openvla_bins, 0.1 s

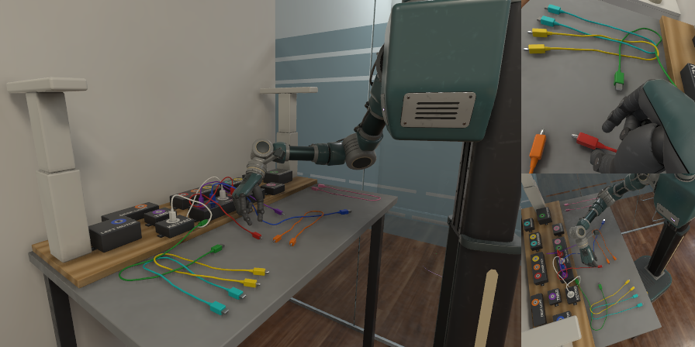R -18 135 939, 25 97 -3, -75 17 -63, 12, tips 15 28 124, 15 66 126, 6 43 74, -10 40 66, -21 39 60. Base. Camera 402, -1 -97 -23

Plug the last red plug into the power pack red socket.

128 133 127 117 128 118 32 128 128 128 128 128 128 128 128 128 128 128 128 128 128 128 128 128 128
